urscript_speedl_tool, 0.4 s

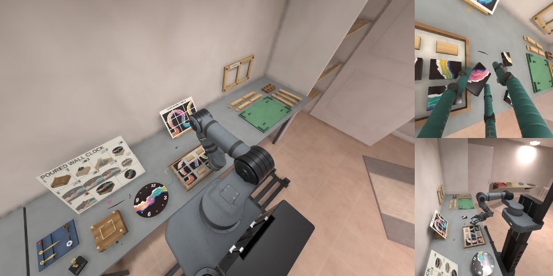R 57 860 588, 2 67 74, 0 -74 67, 60. Base. Head -41 52. Camera 951, 0 78 62, 100 0 0

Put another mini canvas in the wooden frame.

speedl(in_tool([0.091, 0.018, 0.001, 0.01, 0.61, -0.54]), a=5)
rq_move(141)
set_base([0.000, 0.000, 0.000])
set_head([0.00, 0.00])
